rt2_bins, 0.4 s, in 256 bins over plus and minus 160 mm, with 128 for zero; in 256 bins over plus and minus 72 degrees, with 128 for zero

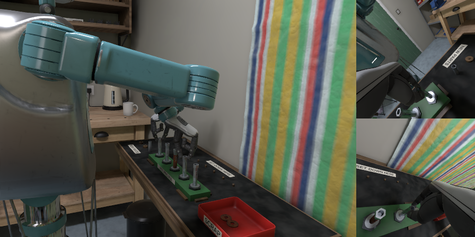R 432 -67 114, 0 0 -100, 73 -68 0, 4, tips 15 32 124, 16 59 125, 6 45 63. L 431 160 113, 0 0 -100, 99 -12 0, 4, tips 17 -32 124, 16 -59 126, 6 -45 62. Base. Camera 37 -815 422, 43 88 -21, 90 -43 4

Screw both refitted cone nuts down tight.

0 128 128 128 128 128 128 241 126 119 130 127 137 131 128 128 128 128 128 128 128 128 128 240 129 137 130 126 119 130 128 128 128 128 128 128
